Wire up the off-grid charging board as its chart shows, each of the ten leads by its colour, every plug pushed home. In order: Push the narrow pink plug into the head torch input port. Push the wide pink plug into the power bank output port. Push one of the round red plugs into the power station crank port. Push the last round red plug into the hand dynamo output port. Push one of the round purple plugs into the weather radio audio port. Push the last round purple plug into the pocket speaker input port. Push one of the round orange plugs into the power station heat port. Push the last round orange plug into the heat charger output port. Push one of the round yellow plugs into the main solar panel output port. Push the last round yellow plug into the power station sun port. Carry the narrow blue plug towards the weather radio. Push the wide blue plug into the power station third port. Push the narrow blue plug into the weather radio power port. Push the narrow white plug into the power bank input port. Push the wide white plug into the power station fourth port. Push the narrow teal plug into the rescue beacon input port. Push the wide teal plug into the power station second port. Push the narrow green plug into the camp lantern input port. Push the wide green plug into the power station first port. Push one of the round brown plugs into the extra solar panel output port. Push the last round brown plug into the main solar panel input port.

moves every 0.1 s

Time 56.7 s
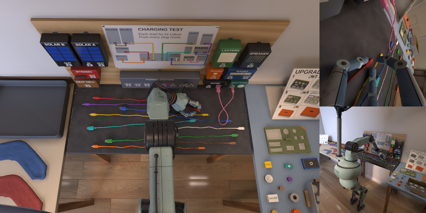C569 R550772351581558489516460410025t500479646i517510646m482510646e501677293

R501508500t500505500i495497500m505497500
R500505500t500503500i499499500m501499500
R500504500t500504499i494496498m505496498
Rt500507497i490494495m509493495
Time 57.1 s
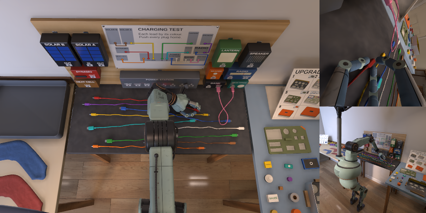C569 R550774351581558489516460410018t500483646i515509646m486510646e501679293

R501503500t500508497i489494495m510492495
R501503500
hold
Rt500505498i498499499
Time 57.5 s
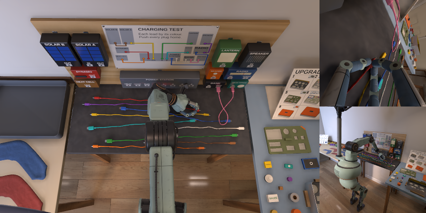C569 R550774351581558489517460410005t500487645i505503642m491509644e502679293

Rm506492497
hold
hold
hold
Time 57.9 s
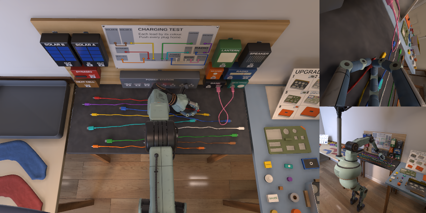C569 R550774351581558489517460410005t500487645i505503642m492509645e502679293

hold
R500491499t500509496i493496496m511489492
R499481497500499500500t500511494i490494494m513488490
R495478491500494500500t500512494m513488490
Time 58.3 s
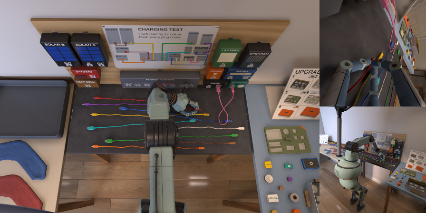C569 R550771350581558490517460410003t500487645i503502641m492509645e502675293

R491482484500489500500t500512494
R487487478500486500500
R485491474500484500500
R484492472500483500500
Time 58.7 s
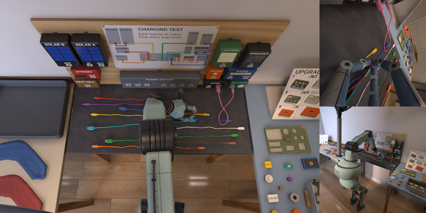C569 R545764342581558507535461415002t500488645i503502641m492509645e498657287

R485492472499483500500
R485492473499482500500
R484492474500483500500
R482493479500483500500
